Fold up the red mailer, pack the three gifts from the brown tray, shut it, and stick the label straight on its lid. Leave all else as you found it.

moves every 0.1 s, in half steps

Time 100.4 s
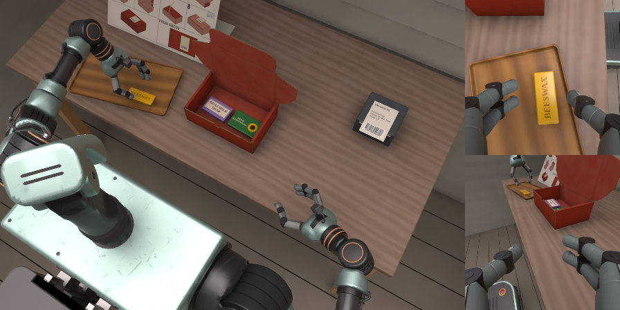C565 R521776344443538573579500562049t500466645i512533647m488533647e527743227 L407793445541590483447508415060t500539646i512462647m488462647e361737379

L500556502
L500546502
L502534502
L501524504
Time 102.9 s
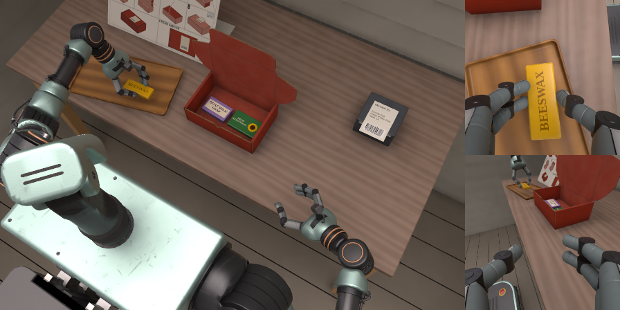C565 R521776344443538573579500562049t500466645i512533647m488533647e527743227 L407793445540590484444510418032t500525645i512477646m488475647e362737378

L500450498t500492498m500508498
L498468498i500505499
L498484498t500491498m500509498
hold
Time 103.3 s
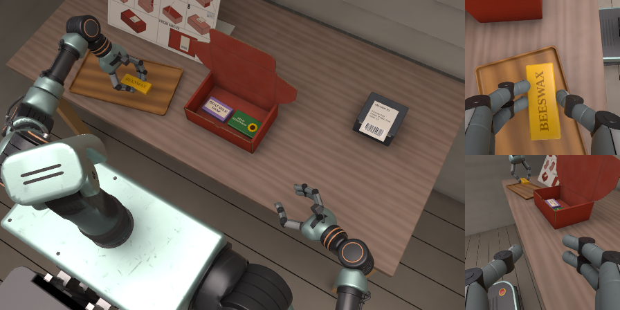C565 R521776344443538573579500562049t500466645i512533647m488533647e527743227 L407788445540590483444510418032t500525645i512477646m488475647e359735379

L500498498
hold
L503498496
L511494494
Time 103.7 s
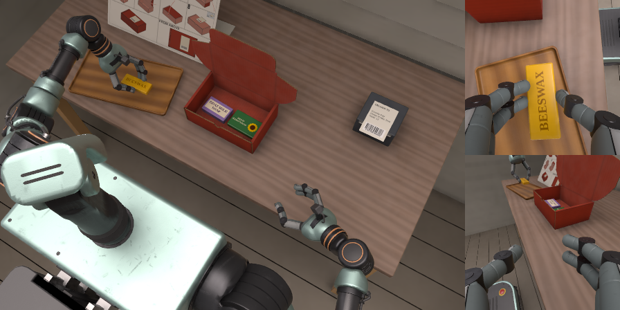C565 R521776344443538573579500562049t500466645i512533647m488533647e527743227 L408788445541590483444510418031t500524645i512477646m488475647e359735379

L526490488
L554484478500502500500
L580478466500504500500
L599474458500506500500
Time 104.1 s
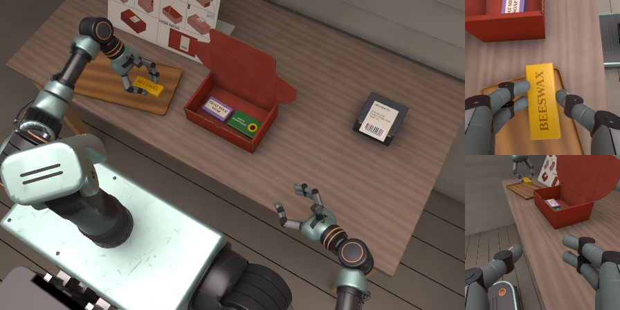C565 R521776344443538573579500562049t500466645i512533647m488533647e527743227 L420785440540590483442510419031t500524645i512477646m488475647e363739378

L610472454500506500500
L616474453500506500500
L616478453500506498500
L614484453500506498500
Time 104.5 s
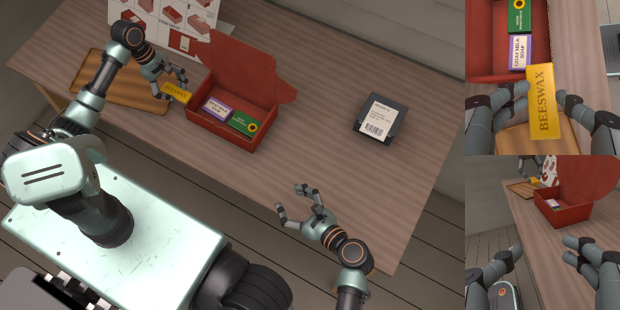C565 R521776344443538573579500562049t500466645i512533647m488533647e527743227 L443780431540590481439511422031t500524645i512477646m488475647e379747375

L614488453500506500500
L616492453500506500500
L616496455
L616500453500504500500
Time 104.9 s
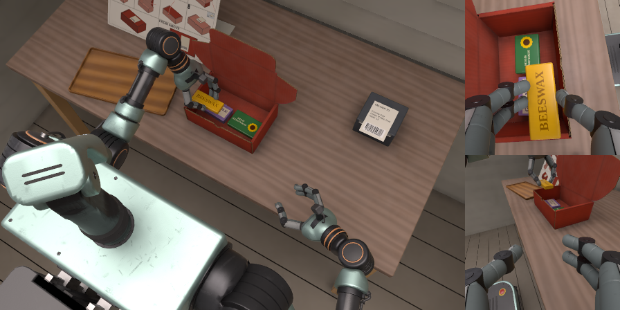C565 R521776344443538573579500562049t500466645i512533647m488533647e527743227 L467780421539590480436511424031t500524645i512477646m488475647e403752369

L612504454500504500500
L607510460500504500500
L596522470500504498500
L566546490
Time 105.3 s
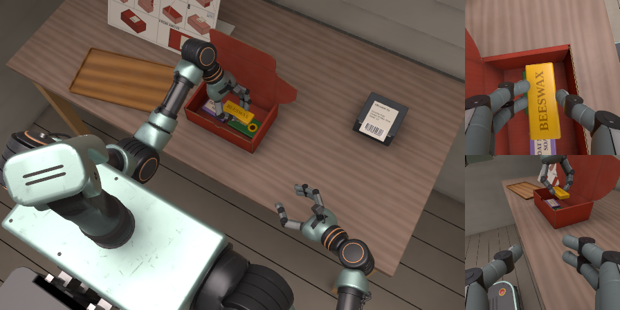C565 R521776344443538573579500562049t500466645i512533647m488533647e527743227 L489783413538590478434510426031t500524645i512477646m488475647e423750362

L535570511
L509574518
L502564514
L499546506
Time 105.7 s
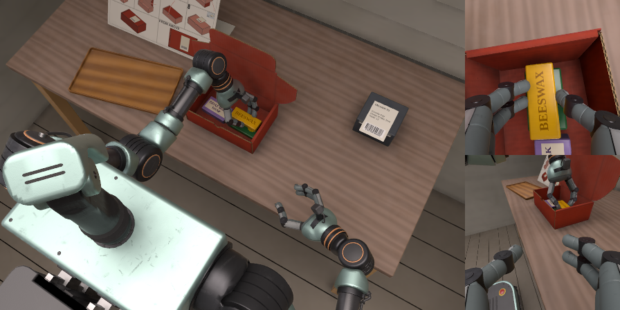C565 R521776344443538573579500562049t500466645i512533647m488533647e527743227 L492798416539590478434510426031t500524645i512477646m488475647e425749363

L498532502502500500500
L496516499t500494498i500504499m500508497
L496504499t500495499m500507498
hold
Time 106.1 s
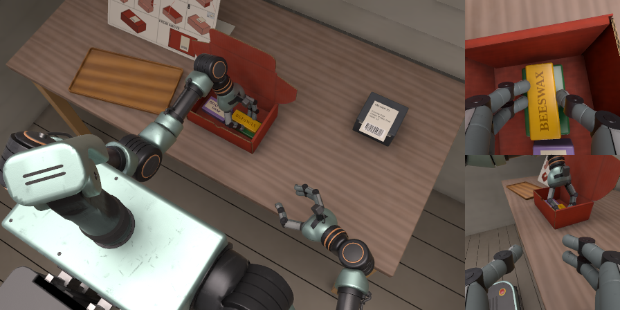C565 R521776344443538573579500562049t500466645i512533647m488533647e527743227 L492801416538590478433511426032t500525645i512477646m488475647e425749363

Li500503499
Lt500494498
hold
hold
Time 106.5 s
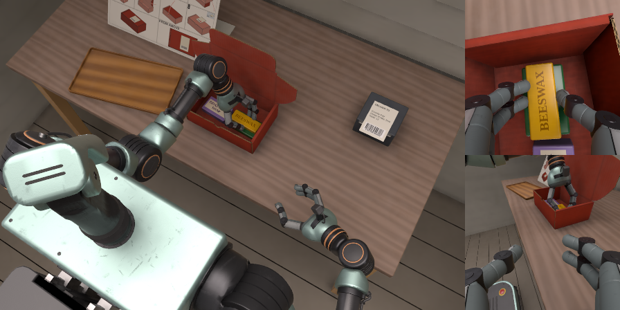C565 R521776344443538573579500562049t500466645i512533647m488533647e527743227 L492801416538590479433511426032t500525645i512477646m488476647e425749363

L498496502
hold
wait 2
Lt500497499i500501500m500504499
Lt500499500i500501500m500501500
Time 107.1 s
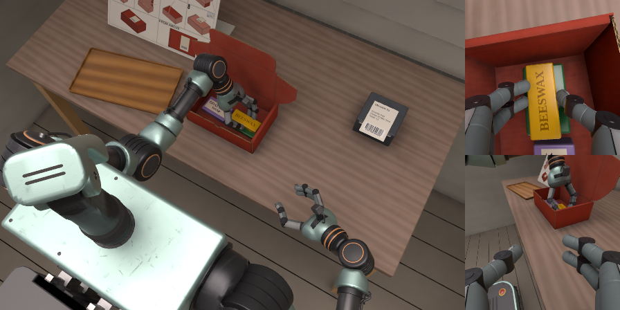C565 R521776344443538573579500562049t500466645i512533647m488533647e527743227 L492801417538590479433511426032t500525645i512477646m488475647e425749363

Lt500502500i500498500m500498500
Lt500503500i500497500m500497500
Lt500503500i500496500m500497500
hold
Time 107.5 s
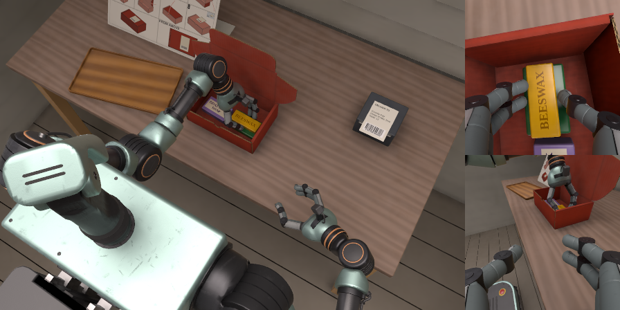C565 R521776344443538573579500562049t500466645i512533647m488533647e527743227 L492801417538590479433511426039t500529646i512474647m488472647e425749363

Li500498500
hold
Li500499500
hold
L496494497
L496488497
L497480495
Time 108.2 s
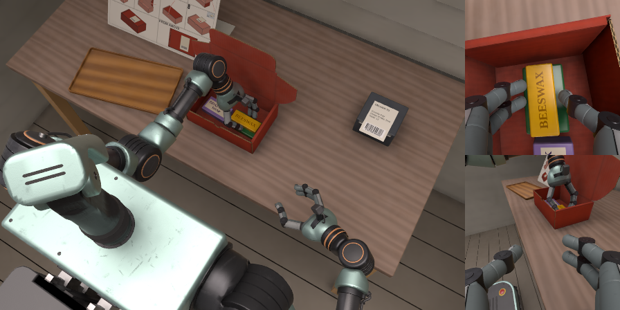C565 R521776344443538573579500562049t500466645i512533647m488533647e527743227 L492800417538590479434511426040t500529646i512472647m488472647e425749363

L497468495
L497466495
L496472497
L498484498
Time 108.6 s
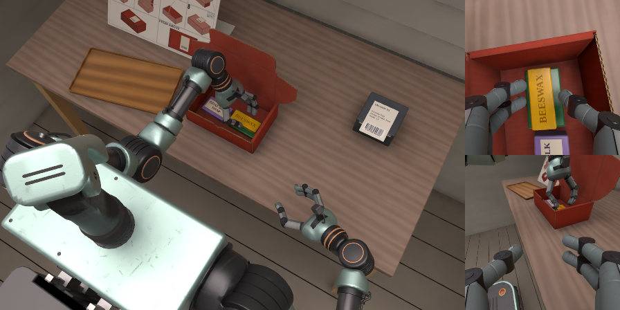C565 R521776344443538573579500562049t500466645i512533647m488533647e527743227 L492794416538590479434511426040t500529646i512472647m488472647e425749363

hold
L498496500
hold
hold
R502498502498498500500t500508500i500492500m500492500 L496488497t500495500i500505500m500506500
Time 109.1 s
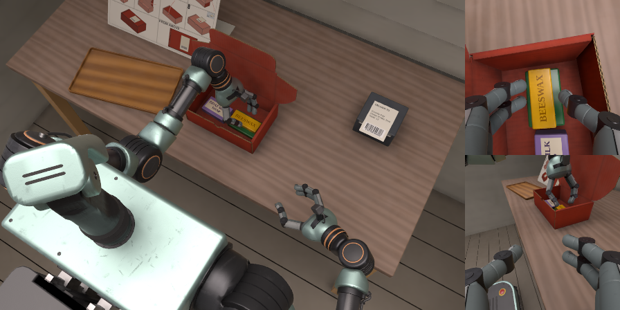C565 R521776344443538573579500562049t500466645i512533647m488533647e527743227 L492794416538590479433511426040t500529646i512472647m488472647e425749363

R505498507498496498500t500503500i500498500m500497500 L495474493
R512500514497492495500t500513497i500489498m500489498 L492454487t500495500i500505500
R517500519493490493500t500505500i500495500m500495500 L482440483498500500500i500502500
R526500528490486488500 L455440487493496493500t500494499i500504499m500504499
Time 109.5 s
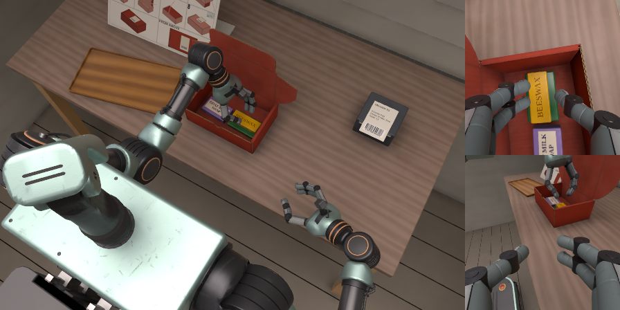C565 R523777346440541569576500565031t500476644i512525646m488525646e529745232 L490785414538590479434511426029t500524646i512477647m488477647e425750361

R533502537488482486500t500501502i500497501m500497501 L424450495484494487500t500498500i500501500m500502500
R540502546486478484500t500510497i500492498m500492498 L400466505478492483500t500499500i500501500m500501500
R541500551486476484500t500502500i500498500m500498500 L391478512475490478500t500502500m500499500
R541500547486478484500t500507498i500494499m500494499 L387482513475490478500
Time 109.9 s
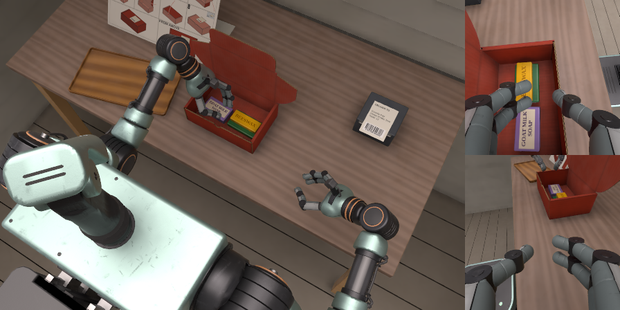C565 R532778355436553556565499576021t500481644i512519646m488519646e532752252 L473777414550582470439508421026t500522645i512478646m488479647e404753367

R536500540488480484500t500496502i500502501m500502501 L391482512475490478500t500501500
R528500530490484486500 L403482510477492480500
R523500524491486491500 L420484506480492483500
R516500515495490493500 L445488504486494488500
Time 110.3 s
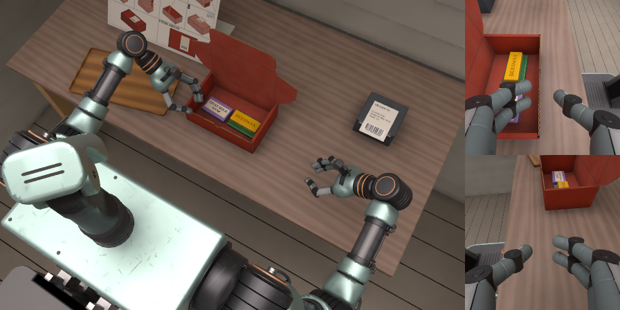C565 R538778361435562544556499583024t500479645i512520646m488520646e534753270 L454774417561570462445503417027t500523645i512478646m488478646e377749371

R509500509497496495500 L467492501491496493500
R506500503 L484496500
hold
hold
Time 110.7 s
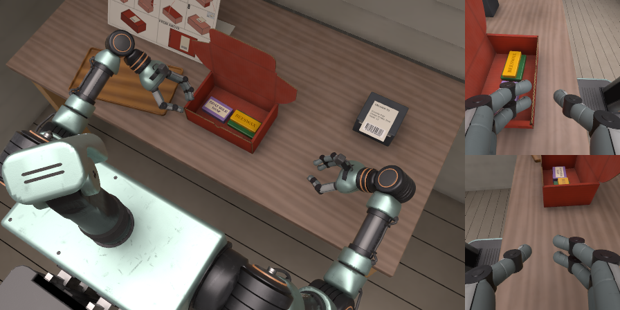C565 R540779363435564541553500585026t500478646i512521646m488521646e534752274 L448773417565565460447501415027t500523645i512478646m488478646e372747372

hold
R498498498
hold
L500498498
R501498496 L501498496
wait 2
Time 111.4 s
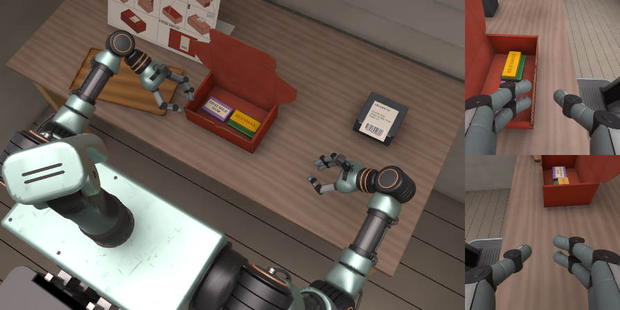C565 R540778363435564541553500585026t500478646i512521646m488521646e534752273 L448773417565565460447501415027t500523645i512478646m488478646e372747372

R498498498
hold
R498494498 L500494498
R500482498e501484504 L500482498e504484501
R500466498e499466506 L500466498e504466501
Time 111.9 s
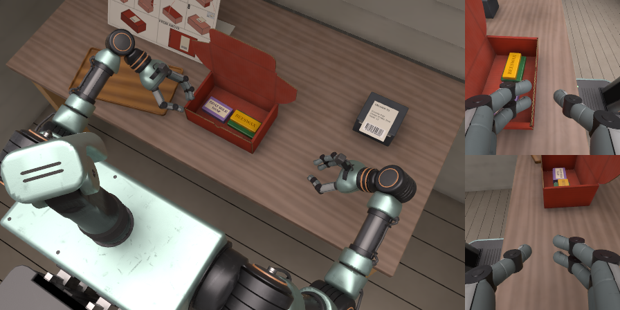C565 R540776363435564541553500585026t500478646i512521646m488521646e534751273 L449771417565565460447501415027t500523645i512478646m488478646e372746372

R500450498e501452506 L498450498e502454502
R498442498e503452505 L498442498e501452504
R498444498e503454505 L498446498e501454504
R498454498e499456504 L498456498e504458503
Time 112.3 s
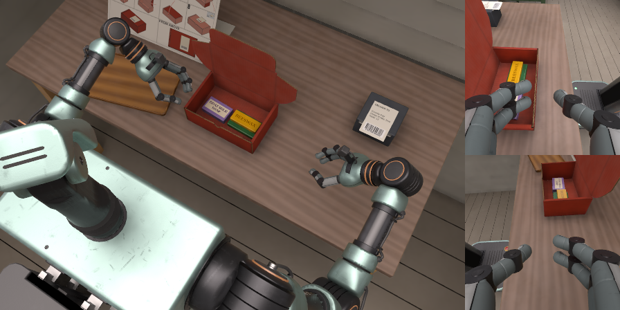C565 R540766363435564541553500585026t500478646i512521646m488521646e535742273 L449761417565565460447501415027t500523645i512478646m488478646e372736372

R500458498e499458504 L498458498e504458501
R500458498e499456504 L500458498e504458501
R498468498e497458504 L500466498e506460499
R498484498e495476503 Le506476499
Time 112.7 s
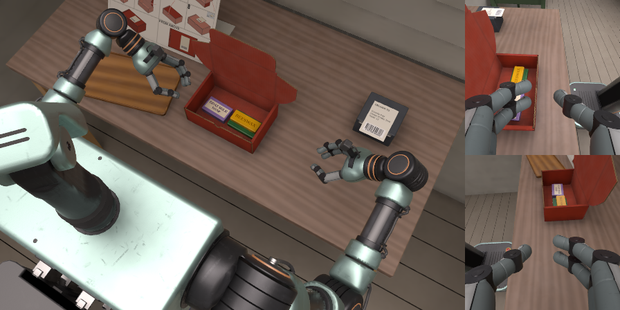C565 R540758363435564541553500585026t500478646i512521646m488521646e535733273 L449753417565565460447501415027t500523645i512478646m488478646e372728372

L498496498
hold
hold
hold
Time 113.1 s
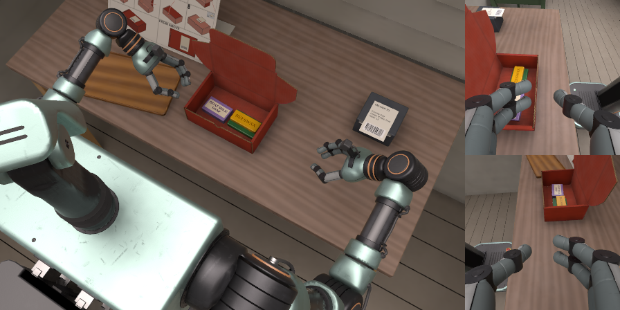C565 R540758363435564541553500585026t500478646i512521646m488521646e534732273 L449753417565565460447501415027t500523645i512478646m488478646e372727371

hold
B506505500
B516513500
B527523501
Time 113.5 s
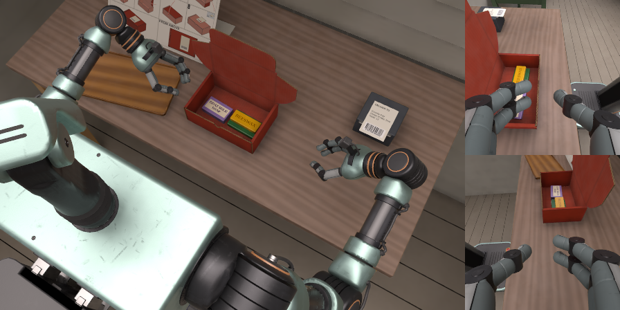C565 R540758366435564541553499585026t500478646i512521646m488521646e534732276 L448752420565565461447501415027t500523645i512478646m488478646e372727375

B536531501
B544537501
B549540501
B549541501
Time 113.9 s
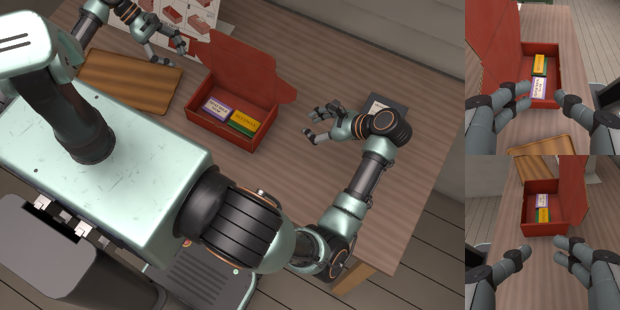C565 R535758392435564540553500585026t500478646i512521646m488521646e531732299 L444753446565565460447501415027t500523645i512478646m488478646e368727397

B546539501
B541535501
B533527501
B523519501
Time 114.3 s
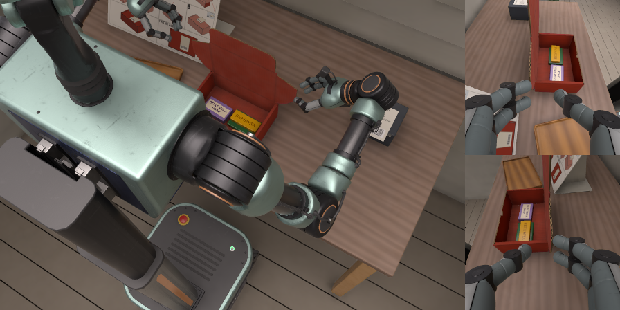C565 R532758412435565540553500585026t500478646i512521646m488521646e527732321 L440753465565565460447501415027t500523645i512478646m488478646e364727419

B511509500
hold
hold
hold
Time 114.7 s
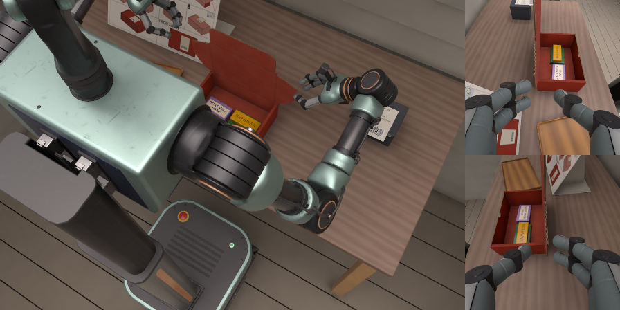C565 R532758414435564540553500585026t500478646i512521646m488521646e527732324 L440753468565565460447501415027t500523645i512478646m488478646e363727422

hold
hold
hold
hold
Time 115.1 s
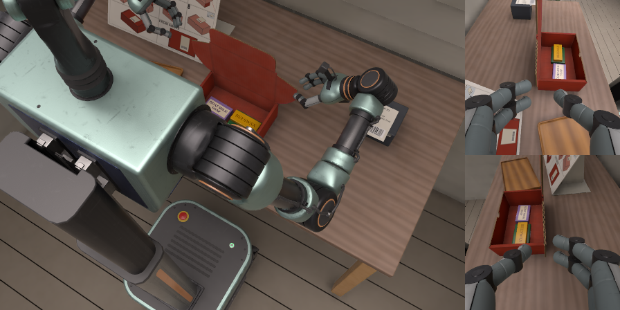C565 R532758415435565540553500585026t500478646i512521646m488521646e527732325 L440753469565565460447501415027t500523645i512478646m488478646e364727422

hold
hold
hold
L507504497
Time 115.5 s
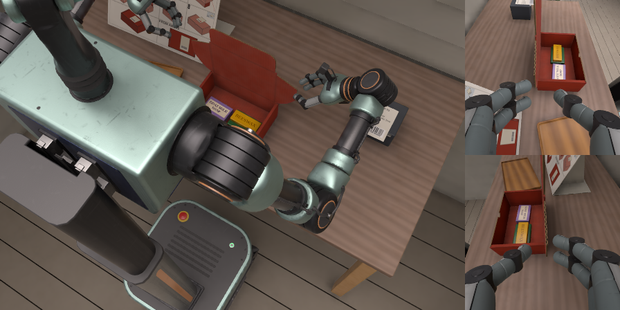C565 R532758414435564540553500585026t500478646i512521646m488521646e527732325 L440753468565565461447501415027t500523645i512478646m488478646e364727422

L517508496
L529516492498500500500
L538520492
L534518491
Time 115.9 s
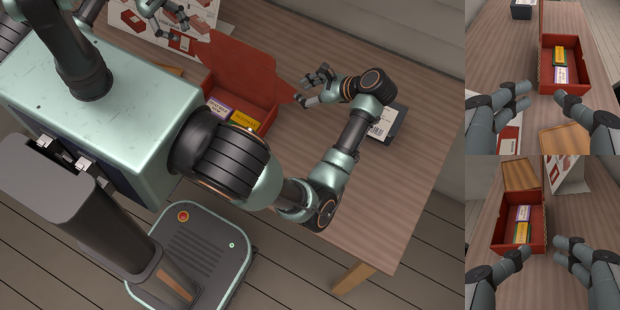C565 R532758415435564540553500585026t500478646i512521646m488521646e527732325 L445756467565564460447500415027t500523645i512478646m488478646e370729421

L523512493
L511504496
hold
hold
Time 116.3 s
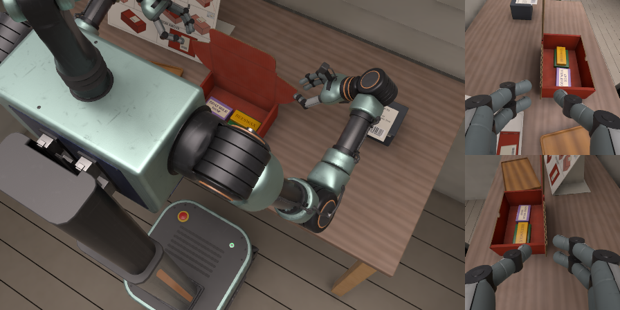C565 R532758415435564540553500585026t500478646i512521646m488521646e527732325 L449758466565565460447500415027t500523645i512478646m488478646e373730420

hold
R494504501 L505504495
R489510504 L512512490500498500500
R480520509500502500500 L521520483
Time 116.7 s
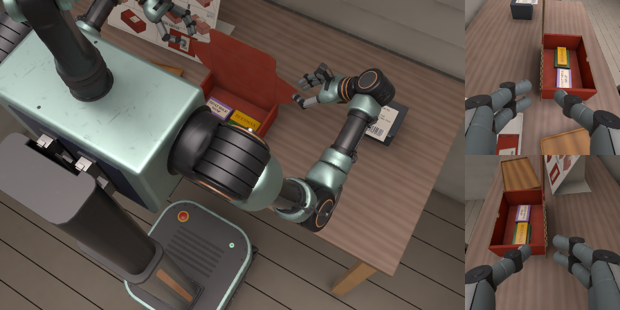C565 R531759415435564540553500585026t500478646i512521646m488521646e526733325 L450759466565564460448500415027t500523645i512478646m488478646e374731419

R476526513 L525526480500496500500
R476524511500502500500 L523524479
R485516508 L516516486
R491508503 L507506491500498500500
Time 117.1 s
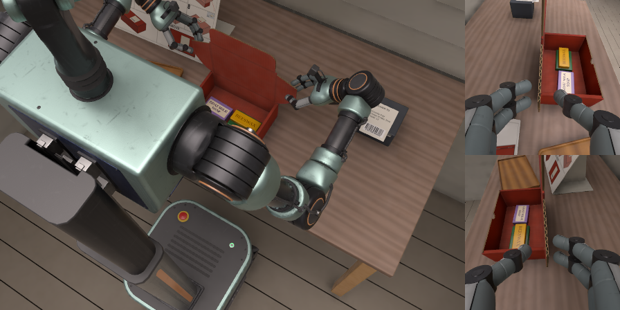C565 R526764418435564541554500584026t500478646i512521646m488521646e521735327 L455764462566564461449500414027t500523645i512478646m488478646e378734415

hold
hold
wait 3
L500498500
hold
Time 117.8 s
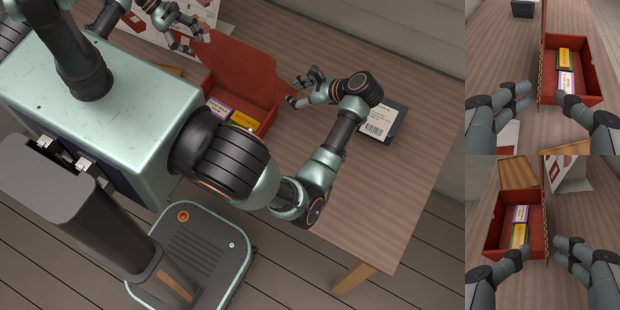C565 R526765418435564541554500584026t500478646i512521646m488521646e521735327 L455764462566564462450500413027t500523645i512478646m488478646e378734415

hold
L498498498
hold
Rt500504500i500496500m500496500 Lt500496500i500504500m500504500
Rt500505500m500495500 Lm500505500
Rt500505500i500495500 Lt500495500i500504500
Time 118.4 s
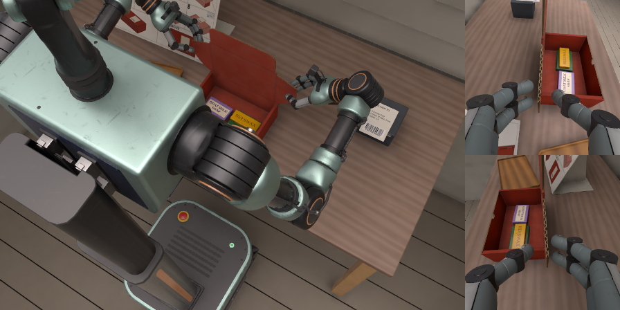C565 R526765418435564541554500584019t500481646i512518646m488518646e521735327 L455764462566564462450500413021t500519645i512481646m488482647e378734415

Rt500505500i500495500m500495500 Lt500495500i500504500m500505500
Rt500505500i500495500m500495500 Lt500496500i500504500m500505500
Rt500505500i500495500m500495500 Lt500495500i500504500m500505500
Rt500505500i500495500m500495500 Lt500496500i500505500m500505500
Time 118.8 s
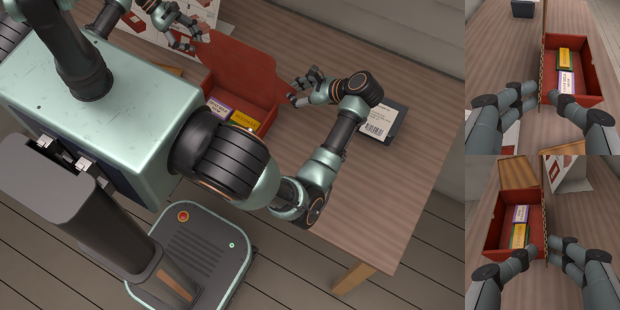C565 R526765418435564541554500584009t500487646i512513647m488513647e521735327 L455764462566564462450500413011t500514645i512485646m488487647e378734415

Rt500505500i500495500m500495500 Lt500496500i500504500m500505500
Rt500505500i500495500m500495500 Lt500496500i500505500m500505500
Rt500505500i500495500m500495500 Lt500496500i500505500m500505500
Rt500504500i500495500m500495500 Lt500496500i500505500m500505500
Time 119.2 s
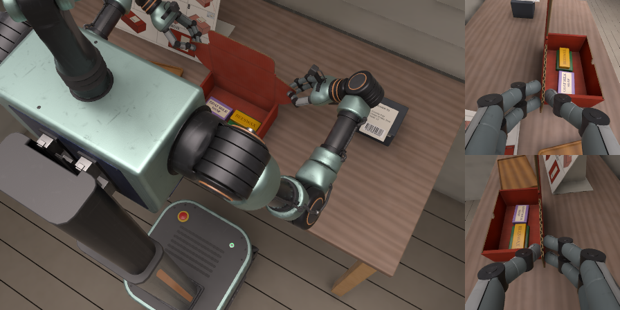C565 R527765418435564541554500584000t500491646i512509647m488509647e521735327 L455764462566564462450500413002t500510645i512491647m488491647e378734415

Rt500503499i500498499m500498499 Lt500498500i500505500m500501500
Rt500507496i500495497m500495497 Li500500499m500502499
Rt500511494i500493496m500492496 Lt500495498i500503499m500505498
Ri500492496m500492496 Lt500491495i500505497m500508496
Rt500511495m500491497 Lt500489495i500507497m500509496
R498496498i500492497m500491496 L498496498i500507497
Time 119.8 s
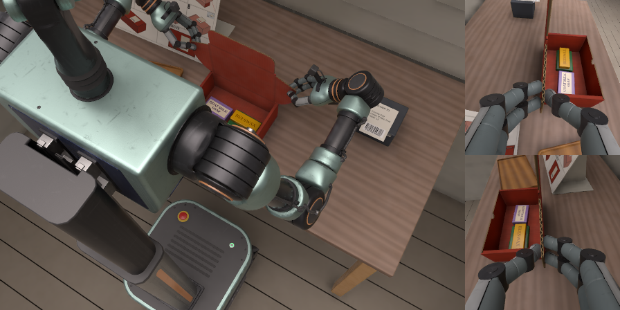C565 R526765418435564541554500584000t500493645i512508646m488508647e521735327 L455765462566564462450500413000t500508645i512493646m488493647e378734415

Li500507497m500509496
hold
R500496498
R500496498500502500500
R497498493500510500500 L497498493500492500500
R492500489500520500500 L494500489500482500500
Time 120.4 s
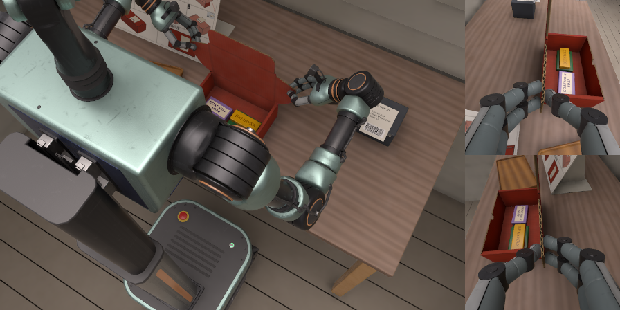C565 R526764418436564542555500584000t500492645i512508646m488508647e521735326 L455764462566564462450500413000t500508645i512493646m488493647e377734414

R485500481500534500500 L491500478500466500500
R479498477500546500500 L488498472500454500500
R475498476500554500500 L491498466500446500500
R471498479502554500500 L495498465500444498500
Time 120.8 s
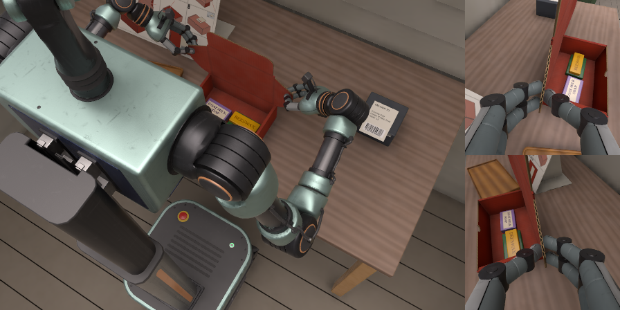C565 R523765414452565559578500563000t500493645i512507646m488509647e515737310 L453765458574565484479500402000t500508645i512493646m488492647e365736402

R470498483502556500500 L501498466500444498500
R468498487502556502500 L505498466498444498500m500512496
R463498490499556510500 L510498463490446497500
R458498494499552520500 L512498459481448493500
